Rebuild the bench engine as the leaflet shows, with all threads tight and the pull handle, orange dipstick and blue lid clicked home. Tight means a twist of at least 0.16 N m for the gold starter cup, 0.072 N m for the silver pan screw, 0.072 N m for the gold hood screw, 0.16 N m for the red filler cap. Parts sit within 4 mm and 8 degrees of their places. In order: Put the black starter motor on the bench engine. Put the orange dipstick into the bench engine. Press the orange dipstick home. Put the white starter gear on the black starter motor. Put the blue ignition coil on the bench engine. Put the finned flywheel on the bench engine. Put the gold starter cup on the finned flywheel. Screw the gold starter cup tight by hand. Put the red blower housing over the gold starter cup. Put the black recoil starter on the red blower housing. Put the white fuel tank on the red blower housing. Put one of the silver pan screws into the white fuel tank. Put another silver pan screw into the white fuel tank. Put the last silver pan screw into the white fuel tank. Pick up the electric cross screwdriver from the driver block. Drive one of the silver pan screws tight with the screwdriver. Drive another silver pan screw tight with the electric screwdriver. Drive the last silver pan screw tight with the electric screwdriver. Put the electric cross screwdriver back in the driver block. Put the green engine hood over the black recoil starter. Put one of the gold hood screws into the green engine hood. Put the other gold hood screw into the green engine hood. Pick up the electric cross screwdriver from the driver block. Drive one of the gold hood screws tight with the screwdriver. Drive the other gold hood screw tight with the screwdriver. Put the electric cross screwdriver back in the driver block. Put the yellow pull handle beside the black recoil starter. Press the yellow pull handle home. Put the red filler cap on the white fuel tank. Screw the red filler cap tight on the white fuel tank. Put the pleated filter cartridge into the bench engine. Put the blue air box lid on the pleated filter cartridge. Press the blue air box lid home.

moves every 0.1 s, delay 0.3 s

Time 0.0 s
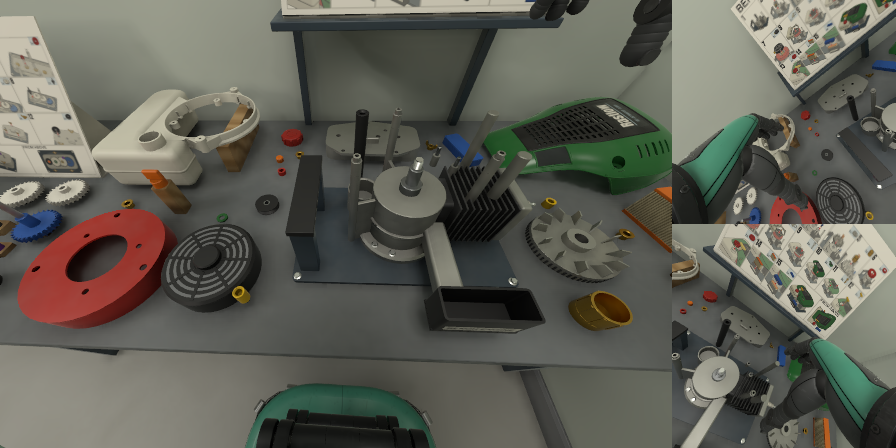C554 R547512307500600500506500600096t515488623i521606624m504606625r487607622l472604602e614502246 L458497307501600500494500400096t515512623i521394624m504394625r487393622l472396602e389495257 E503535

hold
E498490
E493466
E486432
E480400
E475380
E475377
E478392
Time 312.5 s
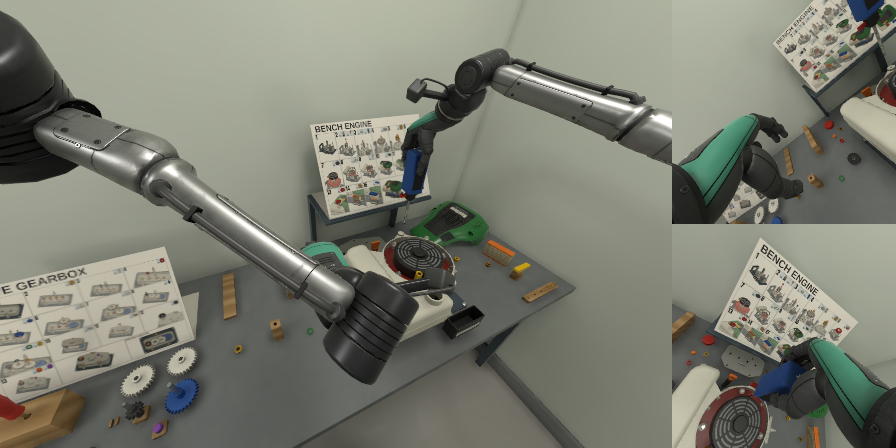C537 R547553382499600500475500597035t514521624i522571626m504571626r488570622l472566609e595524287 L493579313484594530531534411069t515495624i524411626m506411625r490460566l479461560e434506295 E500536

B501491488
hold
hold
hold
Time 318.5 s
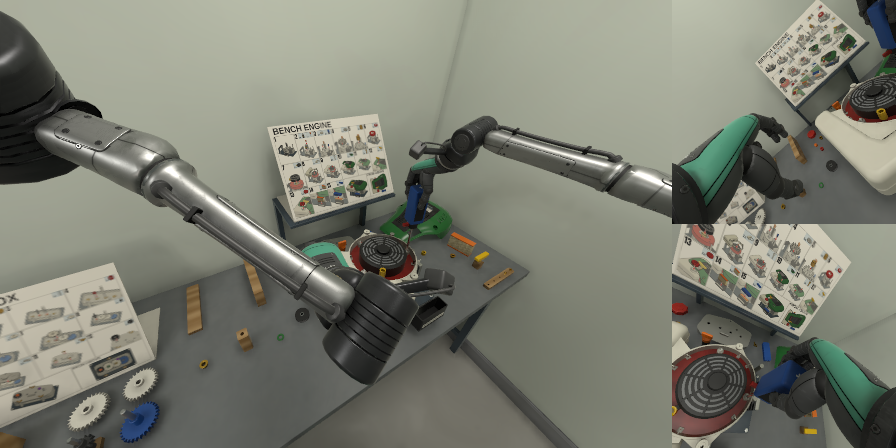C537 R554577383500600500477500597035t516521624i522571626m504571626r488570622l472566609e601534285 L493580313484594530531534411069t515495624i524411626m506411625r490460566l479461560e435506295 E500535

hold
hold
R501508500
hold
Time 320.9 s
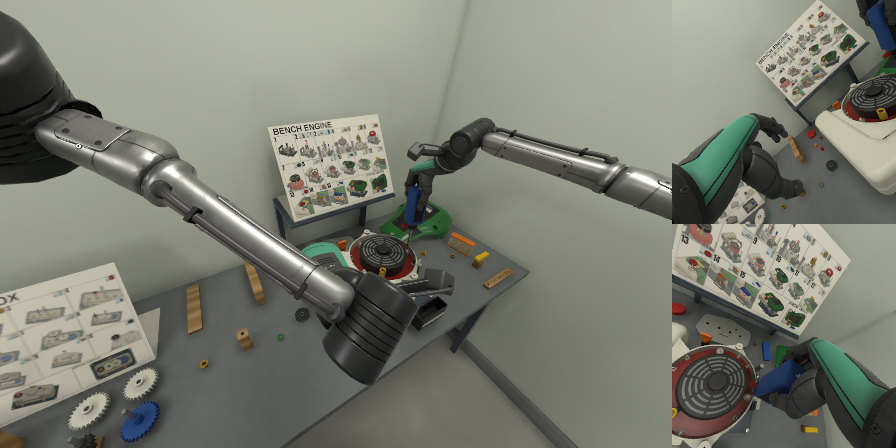C537 R554578383500600500479500598035t516521624i522571625m505571625r488570621l472566609e601534285 L493580313485594530531534411069t515495624i524411626m506411625r490460566l479461560e435506296 E500535

hold
hold
hold
hold
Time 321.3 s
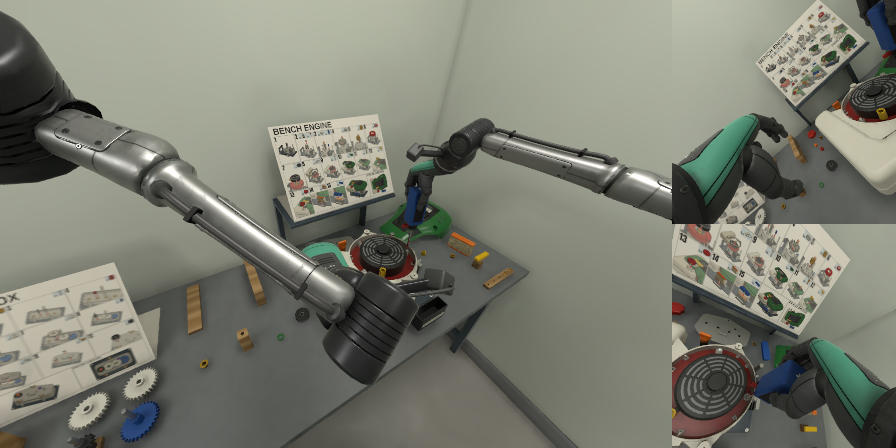C537 R554578383500600501480499598035t516521624i522571625m505571625r488570621l472566609e601534285 L493580313485594531531534411069t515495624i524411626m506411625r490460566l479461560e435506296 E500535

hold
R501508500
hold
R502508500499501500500
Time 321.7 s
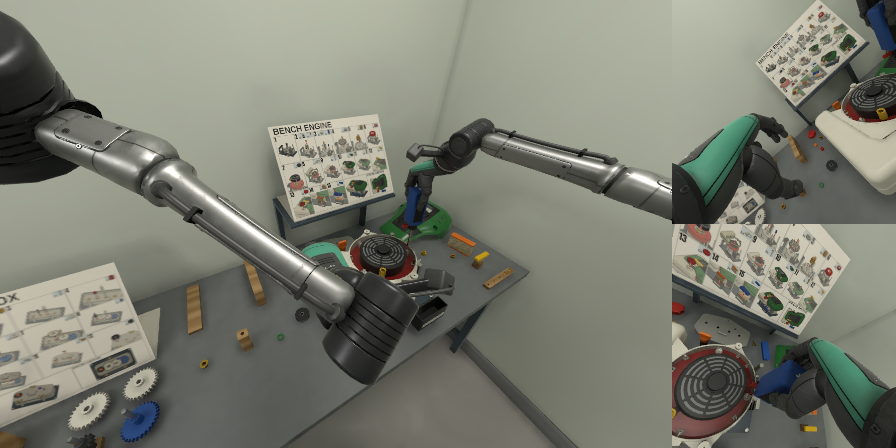C537 R554578383500600501480500598035t516521624i522571625m505571625r488570621l472566609e601534285 L494580313485594531531534411069t515495624i524411626m506411625r490460566l479461560e435506296 E500535

hold
hold
hold
R501508500
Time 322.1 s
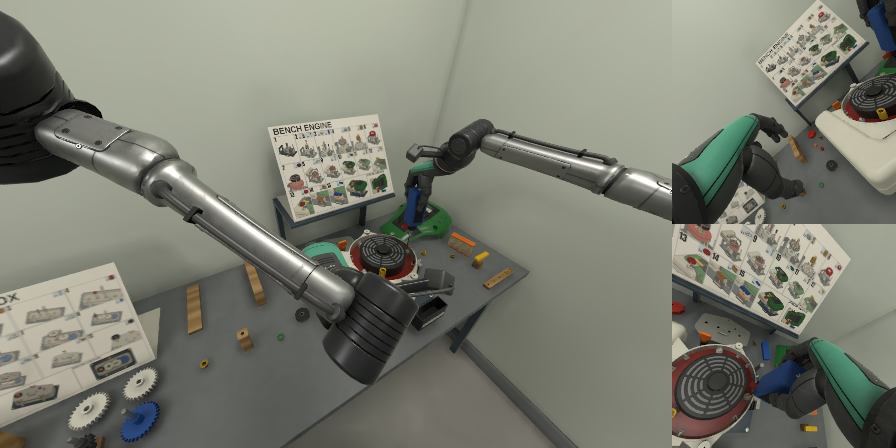C537 R554578383500600500480500598035t516521624i522571625m505571625r488570621l472566609e601534285 L494580313485594531531534411069t515495624i524411626m506411625r490460566l479461560e435506296 E500535

hold
hold
R501499501500500500500t512548478i498473490r501490497
hold
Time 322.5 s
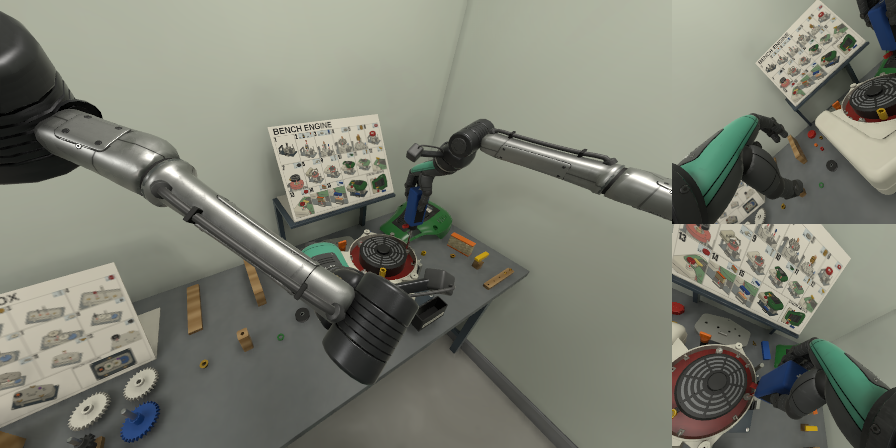C537 R554578383500600500480500598035t513521624i522570625m506572625r488571622l472566609e601534285 L494580313485594530531534411069t515495624i524411626m506411625r490460566l479461560e435506296 E500535

Rt519549478i498476491r501489497
hold
Rt522550477r500490497
Rt523550477
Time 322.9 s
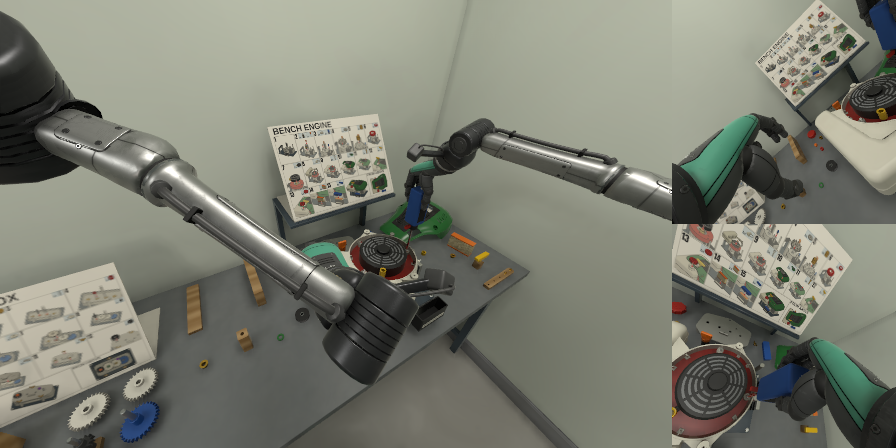C537 R553578383500600500478500598035t504520623i522567625m507572625r489574622l472566609e601534285 L493580313484594530531534411069t515495624i524411626m506411625r490460566l479461560e435506295 E500535

R500498500500497500500
R499497499500491500500
R498495499501487500500t512549477i498472490m499485495r500494499
R498493499501486500500
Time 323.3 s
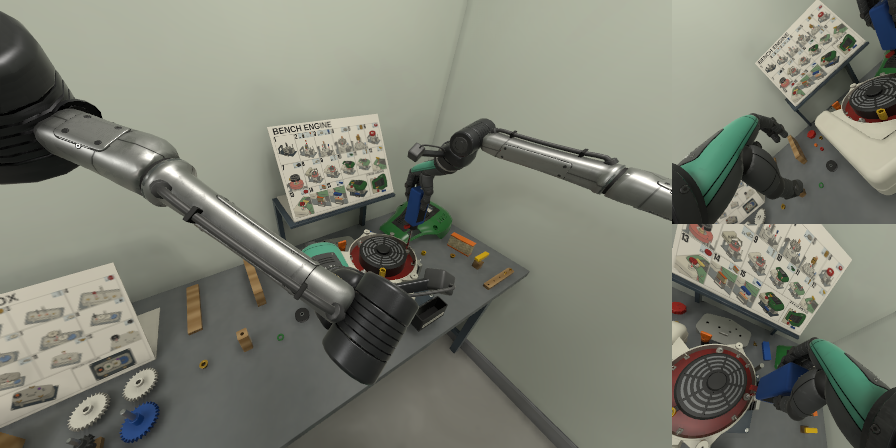C537 R554578383500600500478500598036t511520624i522569625m506572625r489572621l472566609e601534285 L493580313484594530531534411069t515495624i524411626m506411625r490460566l479461560e435506295 E500535

R499492499501486500500t506548478i499471489r500495499
R499491499501486500500
R499488498501491500500t501547478r500495499
R499483498
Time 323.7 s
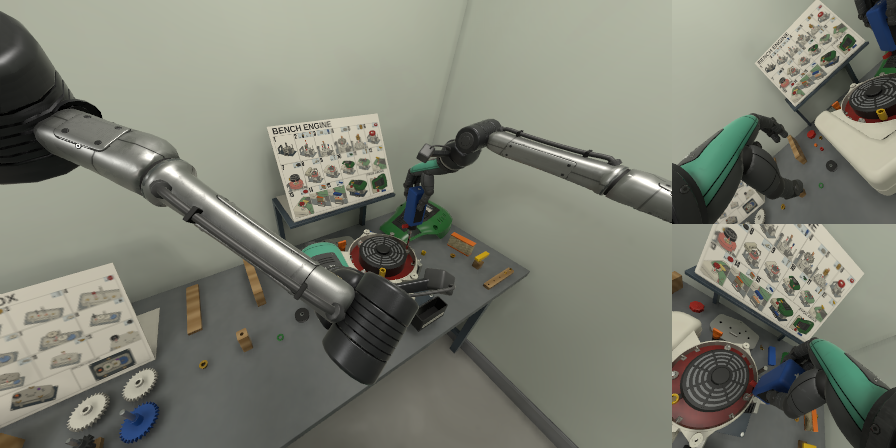C537 R553578383500600500464500593035t521521624i520572626m505571625r489568621l472566609e601536285 L493580313484594530531534411069t515495624i524411626m506411625r490460566l479461560e435506295 E500535

R499482497t495545479i503469489m501486494
R499483499499500500500
R500488500t493545479r500497500
hold
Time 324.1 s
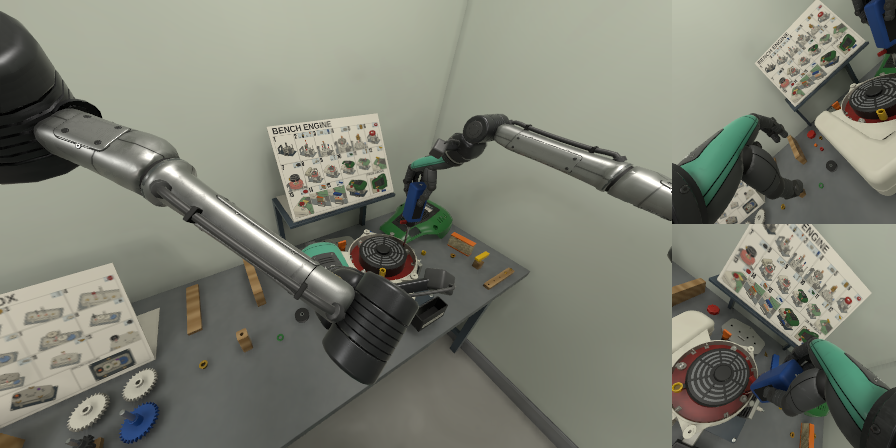C537 R553575383500600501449499586033t527523624i517573625m504569625r489565620l472566609e600535285 L493580313484594530531534411069t515495624i524411626m506411625r490460566l479461560e435506295 E500536

R501499500t492545479i501468488
Rr501494498
R499498499
R493495500500503500500t495546478i501469489
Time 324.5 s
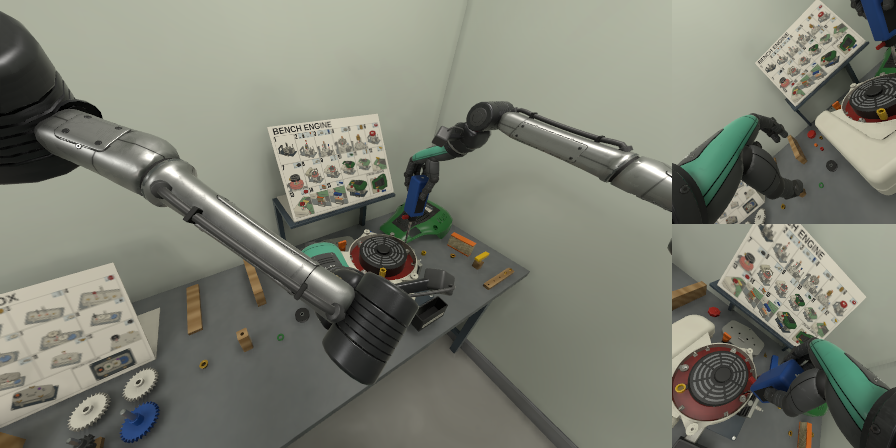C537 R553570382500600500449500586034t525523624i519573626m504570625r488566621l472566609e600534286 L493580313484594530531534411069t515495624i524411626m506411625r490460566l479461560e435506295 E500535

R485491503500507500500
R474486507500511499500e485487510
R463483510501515499500t497548478i499471489r501493498e476483515
R457483512501518499500e469482517
